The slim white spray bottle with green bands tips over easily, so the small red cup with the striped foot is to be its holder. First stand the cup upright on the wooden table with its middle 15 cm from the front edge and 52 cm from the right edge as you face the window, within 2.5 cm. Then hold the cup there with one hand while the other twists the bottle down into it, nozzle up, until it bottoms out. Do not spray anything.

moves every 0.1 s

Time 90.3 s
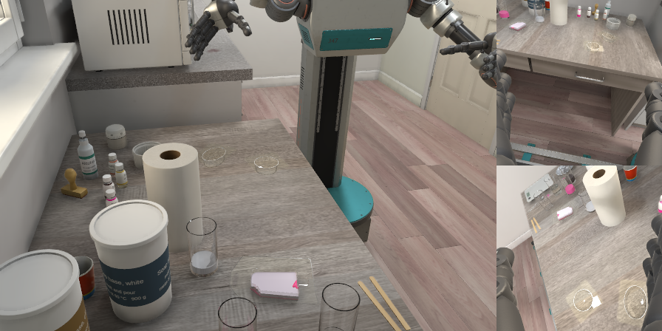C528 R484554519498543410408534518126t500425645i523574647m500574647r477574647e448506643 L646568529408525469467497594126t500576645i523426647m500426647r477426647e721601612

hold
B501500499
B505500497
B511500493
B516500489
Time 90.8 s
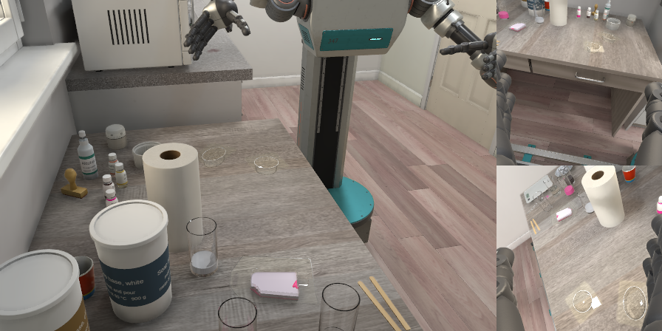C528 R483553518497543410408534519126t500425645i523574647m500574647r477574647e449506642 L645568527408525470468497595126t500576645i523426647m500426647r477426647e721601609

B522501486
B527501483
B532501479
B536503476
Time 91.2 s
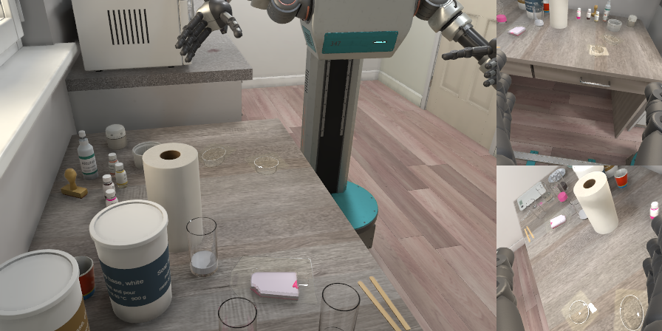C528 R479553514493543410409534523126t500425645i523574647m500574647r477574647e450506638 L641568515407525474472497596126t500576645i523426647m500426647r477426647e720601591

B541504473
B546504470
B550506468
B553508466
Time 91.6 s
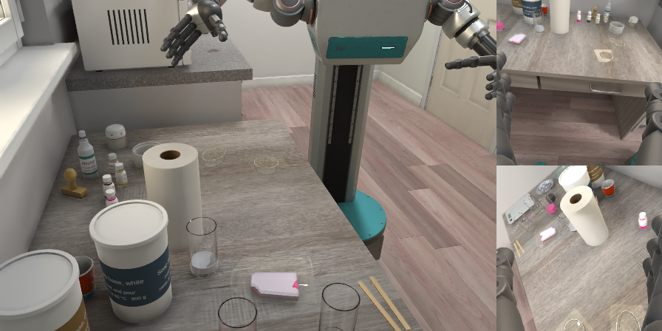C528 R470554504484543411412534532126t500425645i523574647m500574647r477574647e453506632 L631568490405525483482497598126t500576645i523426647m500426647r477426647e718601561

B557509463
B561512461
B563515460
B565517458
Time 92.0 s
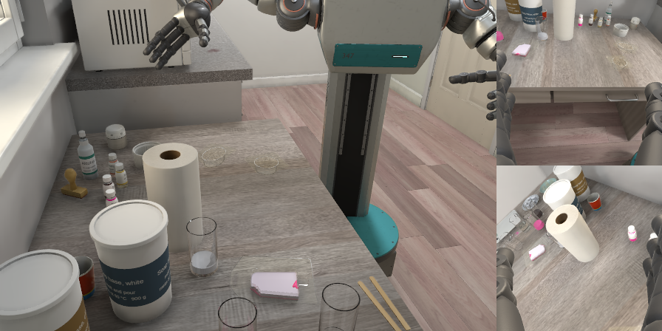C528 R461554494474543413416534542126t500425645i523574647m500574647r477574647e460506623 L620568461403525495494497600126t500576645i523426647m500426647r477426647e714601521

B566520457
B567522456
B568524456
B568528456
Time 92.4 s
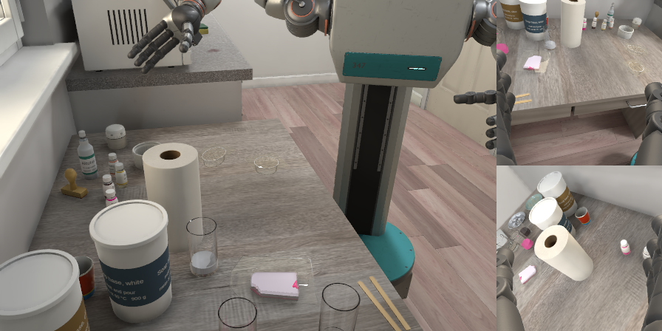C528 R453554484463543418422534553126t500425645i523574647m500574647r477574647e469506612 L606568430404525508507497600126t500576645i523426647m500426647r477426647e708601476

B567530455
B565532455
B562534456
B560535457
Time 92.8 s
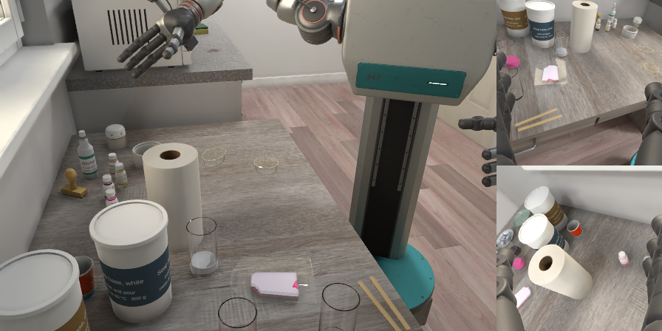C528 R449554476453543423429534562126t500425645i523574647m500574647r477574647e482506599 L595568403405525519519496598126t500576645i523426647m500426647r477426647e700601432

B558536458
B554536459
B550536461
B546536463
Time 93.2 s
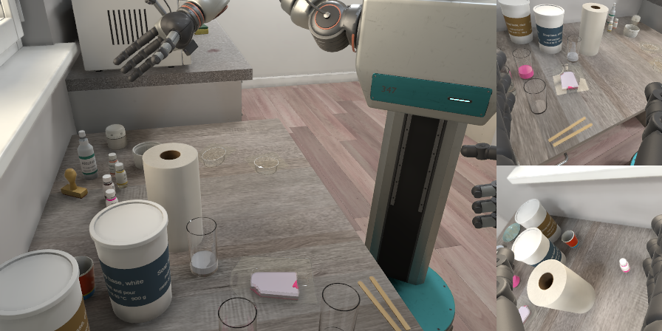C528 R447554468443543430438534571126t500425645i523574647m500574647r477574647e496506587 L582568378408525531531496595126t500576645i523426647m500426647r477426647e691601395

B543535465
B539533467
B534531470
B530529473
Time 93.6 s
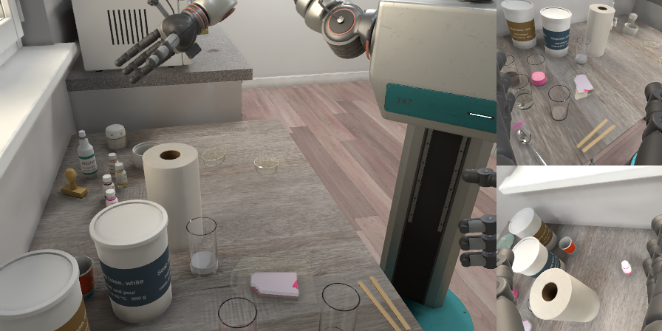C528 R448554464436543436446534577126t500425645i523574647m500574647r477574647e508506578 L572568360412525541541496591126t500576645i523426647m500426647r477426647e682601366

B526527475
B523524478
B519520482
B515516485
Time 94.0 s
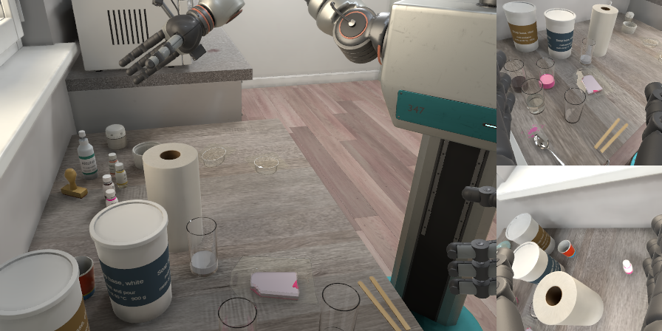C528 R449554461431543441452534581126t500425645i523574647m500574647r477574647e517506571 L565568348416525548548496588126t500576645i523426647m500426647r477426647e677601348

B511513488
B507509492
B505505496
hold
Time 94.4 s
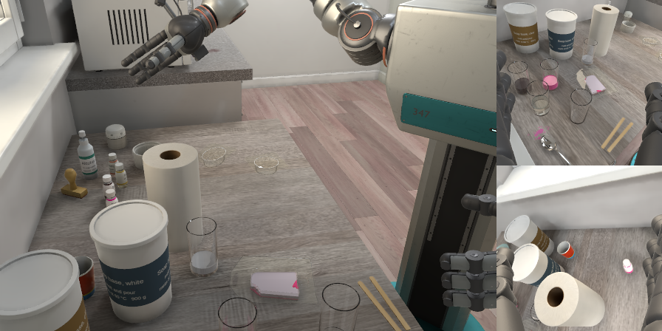C528 R450553461430543443454534582126t500425645i523574647m500574647r477574647e520506568 L563568344417525550551497586126t500576645i523426647m500426647r477426647e674601341

hold
hold
hold
hold
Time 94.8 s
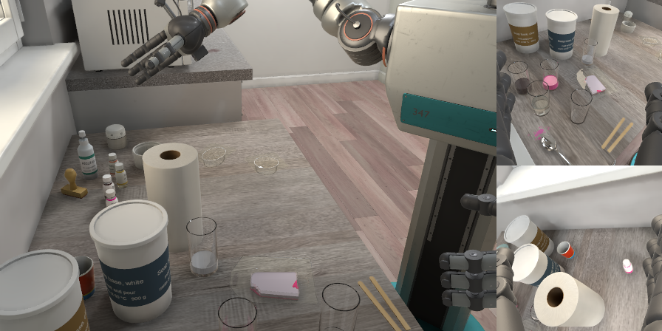C528 R450554461430543443454534582126t500425645i523574647m500574647r477574647e520506568 L563568345417525550551497586126t500576645i523426647m500426647r477426647e674601341

hold
hold
hold
R497505496502497500500t500504500i500496500m500496500r500496500
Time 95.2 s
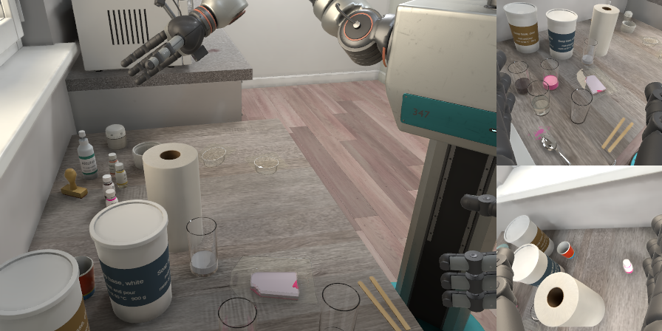C528 R450554461430543443454534582126t500425645i523574647m500574647r477574647e520506568 L563568344417525550551497586126t500576645i523426647m500426647r477426647e674601341

R494511490503493499500t500510500i500490500m500490500r500490500
R492516487505489499500t500511500i500489500m500489500r500489500
R491517487506487499500t500510499i500489499m500489499r500489499
R491513489506488499500t500508499i500489499m500489499r500489499e493475474
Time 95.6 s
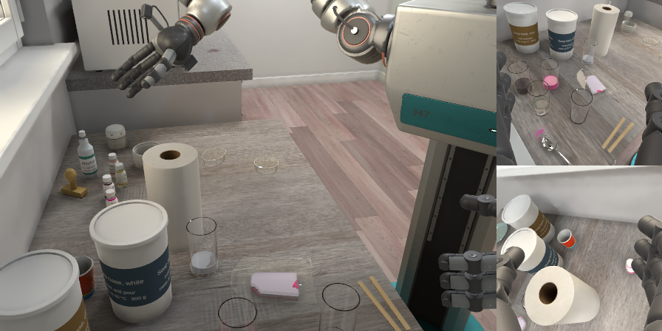C528 R446561455441549436441528576106t500437645i523560647m500560647r477560647e517501561 L562568344417525550550497586126t500576645i523426647m500426647r477426647e674601341

R491509491505489500500t500507500i500489500m500489500r500489500e489501490
R489508492504490501500t500506500i500488500m500488500r500488500e481538511
R486513491505487501500t500507500i500489500m500489500r500489500e473566518
R484519487506484500500t500507500i500495500m500495500r500495500
